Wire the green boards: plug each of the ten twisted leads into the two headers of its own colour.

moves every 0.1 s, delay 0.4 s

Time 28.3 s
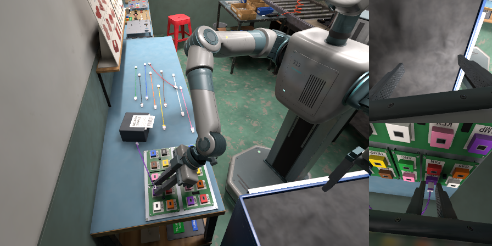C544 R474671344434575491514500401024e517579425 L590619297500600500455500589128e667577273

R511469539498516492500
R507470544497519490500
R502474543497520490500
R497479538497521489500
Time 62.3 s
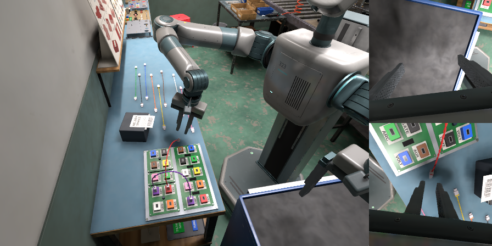C544 R497668409481598507409480536027e483588483 L576619295500600500455500589128e653578270

R501500500
hold
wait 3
R498501499500500497500
R495504495501499494500
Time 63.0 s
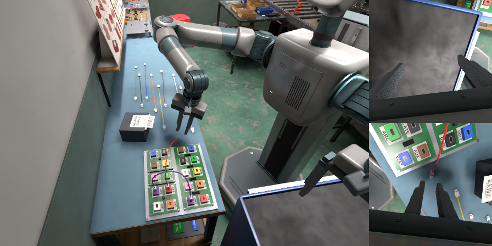C544 R497668409481598507409479536027e483588483 L576619295500600500455500589128e653578270

R492511491502499491500
R491517489502499491500
R492520491502499493500
R494520494
R497516498
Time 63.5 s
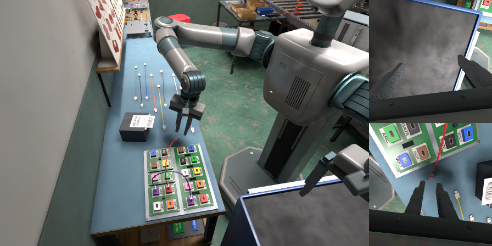C544 R496669407486599508408484535027e482590482 L576619295500600500455500589128e653578270

R499510500
R500505501
hold
hold
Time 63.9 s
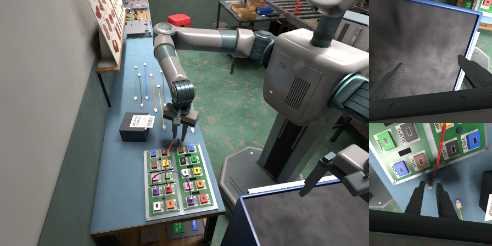C544 R494676404493599510407490534027e482595480 L576619295500600500455500589128e653578270

hold
R500499501499500500473
hold
hold
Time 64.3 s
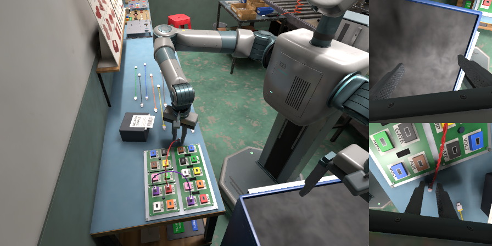C544 R493678404492599510407490534027e482596480 L576619295500600500455500589128e653578270

hold
hold
hold
R501494501
R501489499
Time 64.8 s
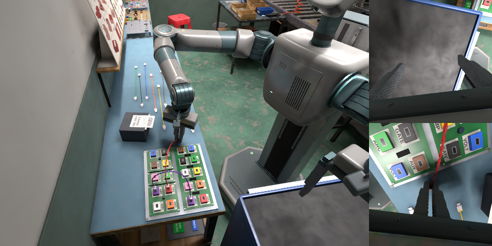C544 R493678404492599509407490534008e482596480 L576619295500600500455500589128e653578270

R504480493497498501500
R507474485494495501500
R512471473490491502500e502486494
R516470462486489502500e502488491
R520475454484487503500e501493489
R522480448482486502500e501500485
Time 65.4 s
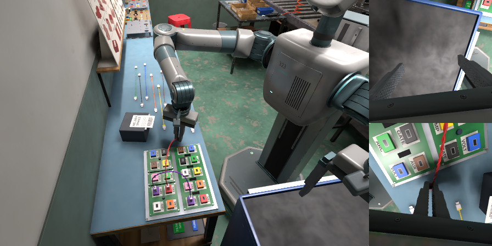C544 R494674403492599507406490533008e482593480 L576619295500600500455500589128e653578270

R524488445481485503500
R525493442481485503500
R526498441481485503500
R525499440481485503500
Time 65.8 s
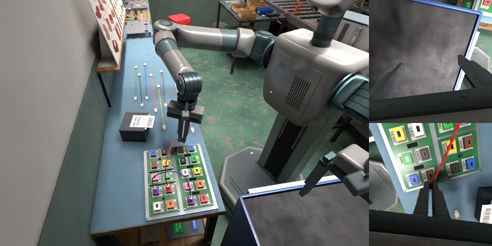C544 R499664389489599491403491522008e482590476 L576619295500600500455500589128e653578270

R523499439481485503500e501521477
R521499438481485503500e502524476
R518499439481486502500e503524477
R515501443483487502500
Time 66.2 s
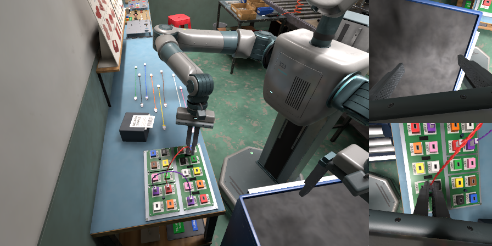C544 R507662369489594468401490507008e483595468 L576619295500600500455500589128e653578270

R510505453486490502500
R506509464490493502500
R503511478494496501500
R501510489
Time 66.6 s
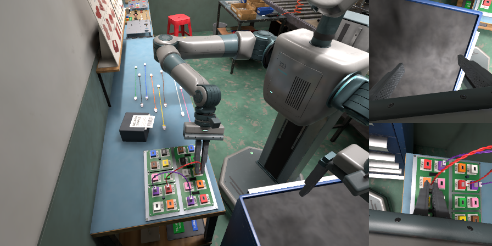C544 R513663348493585448401487492008e483602460 L576619295500600500455500589128e653578270

R500506496
hold
hold
hold
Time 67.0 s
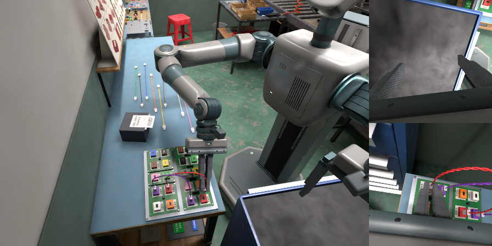C544 R515666336496579439402484486008e484608455 L576619295500600500455500589128e653578270

R501503501
R502506501
R502508501500500501500
R501507501
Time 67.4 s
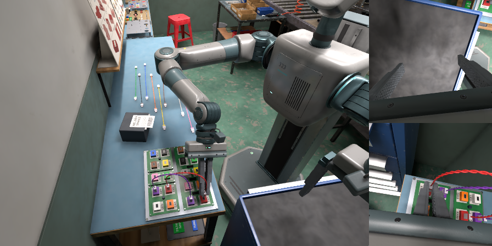C544 R515667335496579438402484485008e484609455 L576619295500600500455500589128e653578270

R502505499
R504503497500500499500
R504503497499500495500
R501502498497500490500
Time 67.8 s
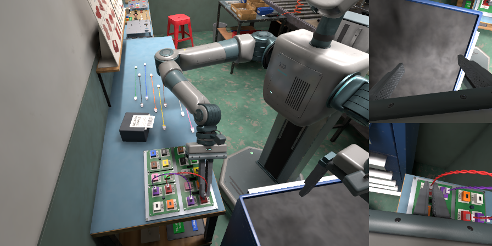C544 R515669335496579438403483485008e485611454 L576619295500600500455500589128e653578270

R500501499495500486500
R499502500495500485500e497516518
R500504500496500489500
R500506499
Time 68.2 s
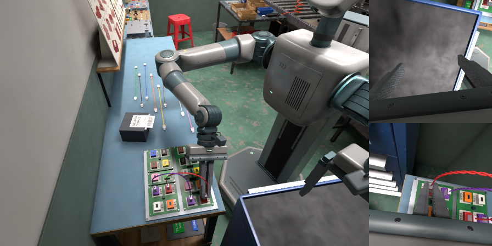C544 R516670334498578438402487486008e485612455 L576619295500600500455500589128e653578270

R500507499500500498500
R500508500
hold
hold
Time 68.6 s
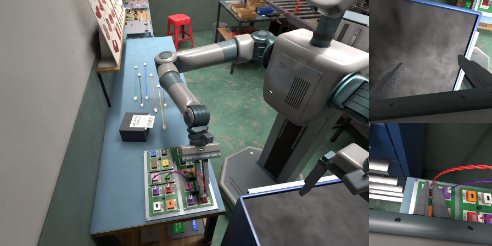C544 R515670335509574433401499486008e484616460 L576619295500600500455500589128e653578270

hold
R501511499
R501515498
R501516498502500500500
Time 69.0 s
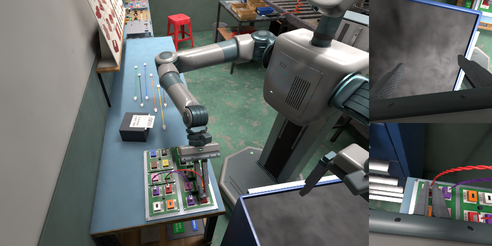C544 R515670335509574433401500486008e484617461 L576619295500600500455500589128e653578270

R501512498
R501508499501500500500
R501504500
R501501501
R501498501500500500500
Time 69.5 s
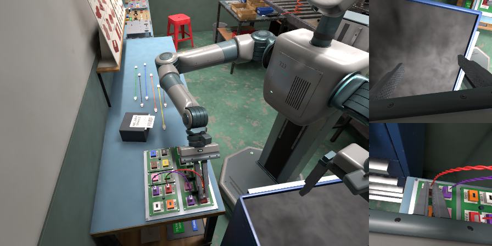C544 R515671334509574433401500486008e484618460 L576619295500600500455500589128e653578270

hold
R501498501
hold
hold
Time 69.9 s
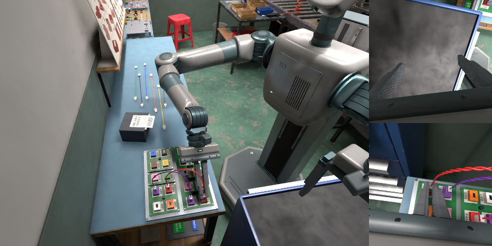C544 R515671334509574433401500486008e484618461 L576619295500600500455500589128e653578270

R501498501500500500513
hold
hold
hold
R500499502
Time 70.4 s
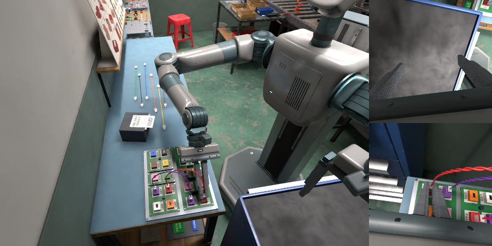C544 R515671334509574433401500486012e484618461 L576619295500600500455500589128e653578270

R499496504
R499492507499500500503
R498484515
R497476523e495484521
R495465532e494474528
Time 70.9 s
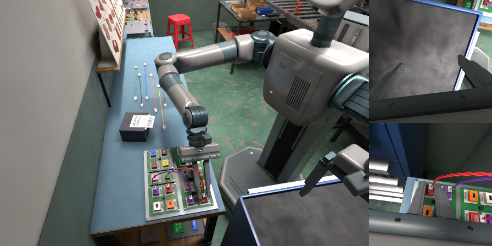C544 R515671335509574434401500486021e484617461 L576619295500600500455500589128e653578270

R492459538
R484460539
R475466536
R461476530501500499500
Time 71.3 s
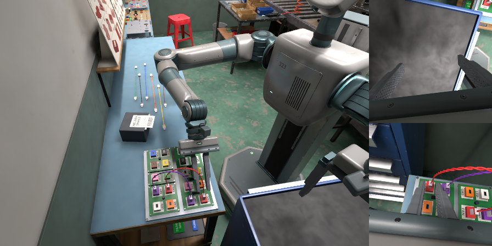C544 R514664341509574433401499486024e482613468 L576619295500600500455500589128e653577270

R450485525
R442490521
R440494518
R442498514
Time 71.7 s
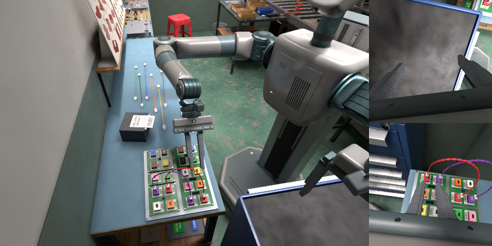C544 R507652353509574433401500486024e481605481 L576619295500600500455500589128e653578270

R446503507500500501500
R457512493e500508488
R468522480 Le498499500
R481530472e500516468
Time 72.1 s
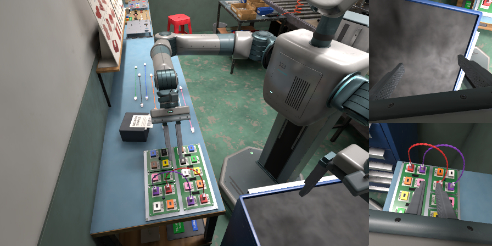C544 R487650360510574433401501486024e482606490 L576619295500600500455500589128e653578270

R489534471
R495526477
R499520486
R500511494
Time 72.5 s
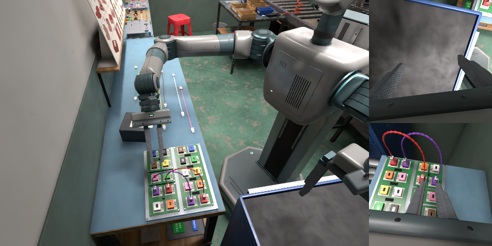C544 R474656355510574434401500485024e481610484 L576619295500600500455500589128e653577270

hold
hold
hold
R501502499
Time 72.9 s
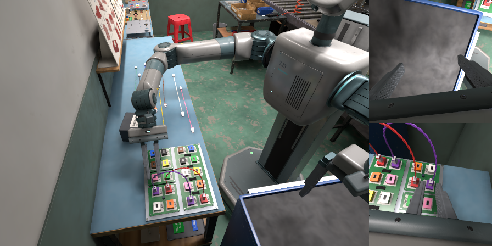C544 R473664349510574434401500486024e482614478 L576619295500600500455500589128e653577270

R502505496
R503510492
R503512490
R503512489
R502511491500500500500
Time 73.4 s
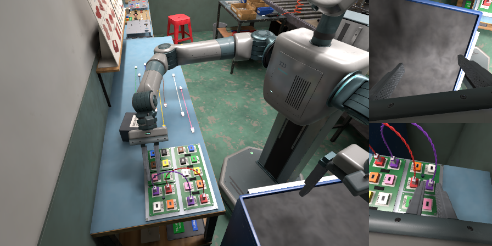C544 R473665348509574434401500486024e482615477 L576619295500600500455500589128e653577270

R501507494
R501504497
R501501499
R501500500
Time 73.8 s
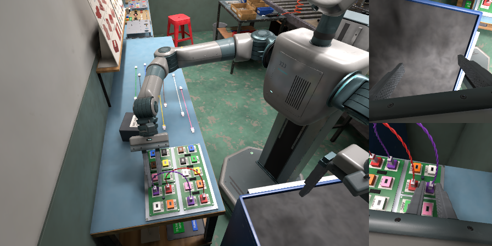C544 R473669344509574434401500486024e482617473 L576619295500600500455500589128e653577270

hold
R500499501500500500476
hold
hold
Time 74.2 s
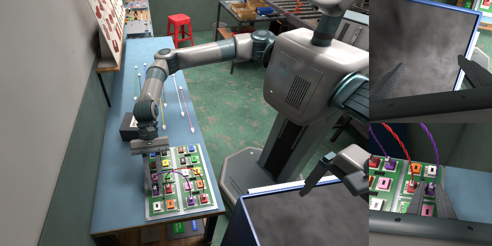C544 R473671343509574434401500486024e482618472 L576619295500600500455500589128e653577270

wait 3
R501503500
R501507499
R501510498
R501512498
R501513498
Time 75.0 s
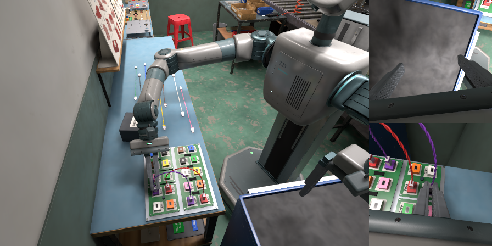C544 R473671343510574434401500486008e482618472 L576619295500600500455500589128e653577270

R501512498
R501508499
R501504500
R501501501
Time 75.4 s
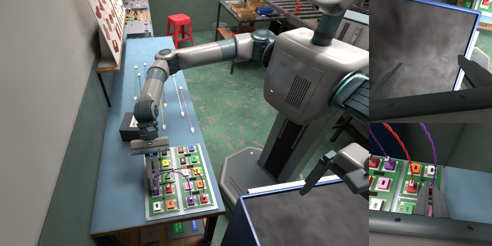C544 R473671343509574433401500486008e483619472 L576619295500600500455500589128e653577270

R501499501
R501498501
hold
hold
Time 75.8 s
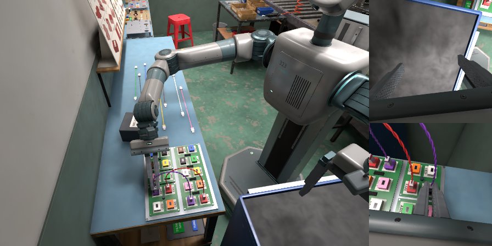C544 R473671343510574433401500486008e483619472 L576619295500600500455500589128e653577270

R501498501500500500513
hold
hold
hold
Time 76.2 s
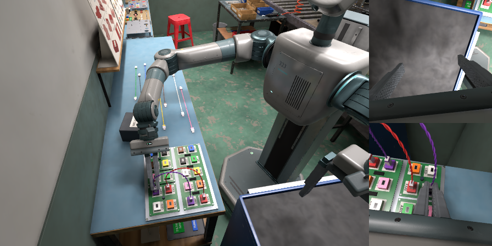C544 R473671343509574434401500486008e482618472 L576619295500600500455500589128e653577270

R500498503
R500495505
R500490512500500500506
R502485522499499500500
R506483535497498499500
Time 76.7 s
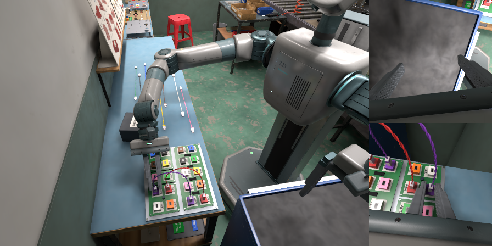C544 R473671343509574434401500486021e482618472 L576619295500600500455500589128e653577270

R511484547496497499500
R516487556495496498500e502503562
R520490561494495498500e505503565
R523493563494495498500
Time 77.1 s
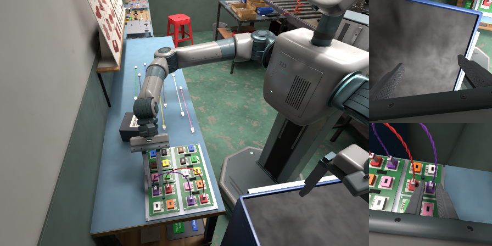C544 R474668347510574434401500485027e482616478 L576619295500600500455500589128e653577270

R524496564494495498500
R524498564495495498500
R523502565495496498500
R523504564496496498500
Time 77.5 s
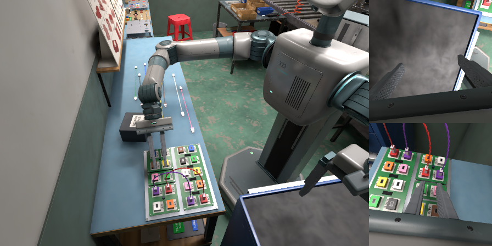C544 R479664366513570430402500481027e484617500 L576619295500600500455500589128e653578270

R523505564496497498500
R525505563496497499500
R528505562496496499500
R532505560497496499500e537495556
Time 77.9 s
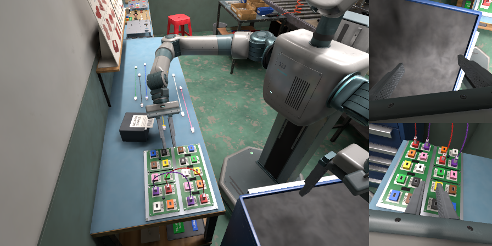C544 R487663387518565426403500477027e491620524 L576619295500600500455500589128e653578270

R535505557497496498500e539492554
R534506550497497499500e537490546
R530511539497497499500
R523513525
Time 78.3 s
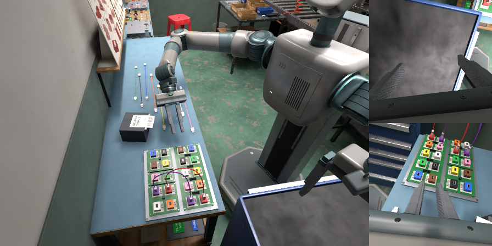C544 R496665408521561424404500474027e504620545 L576619295500600500455500589128e653578270

R515514512
R508510504
R504506500
hold
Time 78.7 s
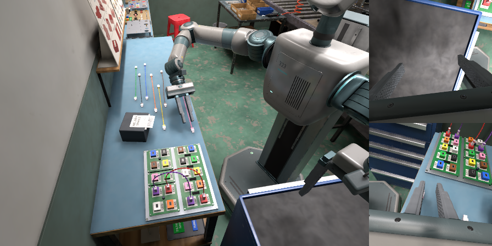C544 R507668424524558422404500471027e515617558 L576619295500600500455500589128e653577270

hold
hold
hold
hold
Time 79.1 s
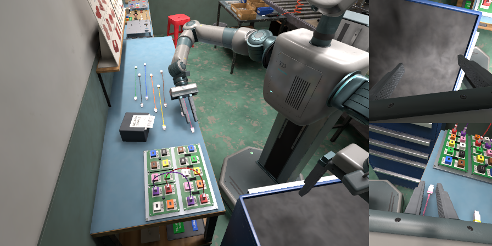C544 R510671425525558422405500470027e516618559 L576619295500600500455500589128e653577270

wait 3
R501502498
R501506495499500500500
R501512492
R501516491
R501516492
R502514493
R502510496500500500500
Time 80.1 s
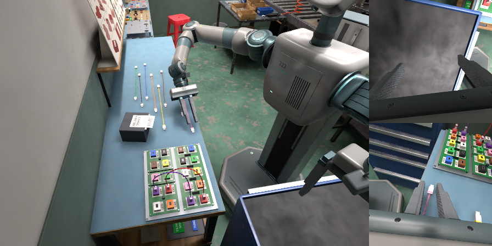C544 R510673424525557422405500470027e515619557 L576619295500600500455500589128e653577270

R502506498
R501503500
hold
hold
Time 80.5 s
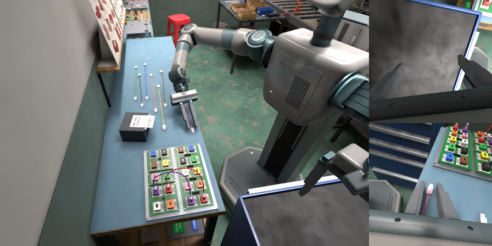C544 R510678421525557422405500470027e513622555 L576619295500600500455500589128e653577270

hold
R500500500500500500473
hold
hold
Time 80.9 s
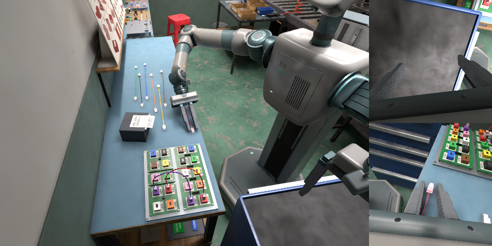C544 R510679421525557422405500470027e513623555 L576619295500600500455500589128e653577270

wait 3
R501495500
R501490499501500501500
R499482495501499503500
R497478489503497507500
R495477480505494511500
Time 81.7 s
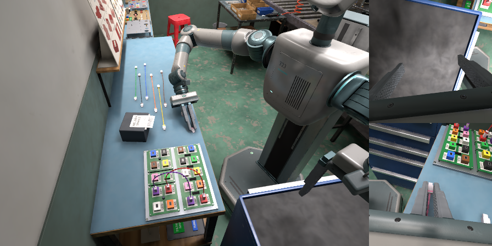C544 R510679421525557422405500470013e513623555 L576619295500600500455500589128e653577270

R492479472507492515500
R491481467508490518500e465493456
R490483465508490520500e464489450
R490484464508490520500
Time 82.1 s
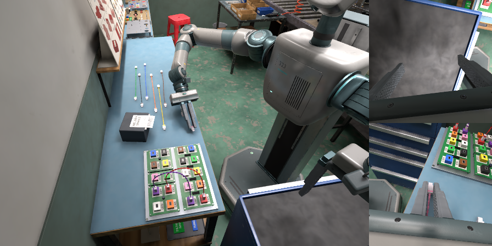C544 R510674419524560424405497468013e510621552 L576619295500600500455500589128e653577270

R489484464508490520500
R490483464509490520500
R490483465509490521500
R493484468509490521500
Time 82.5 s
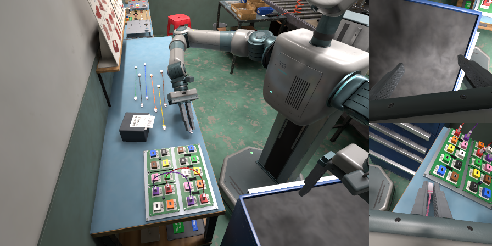C544 R506668408519571432412481456013e498618536 L576619295500600500455500589128e653577270

R495484471508490520500
R500484475508490520500
R504484479509490520500
R507485482509490520500e491471451
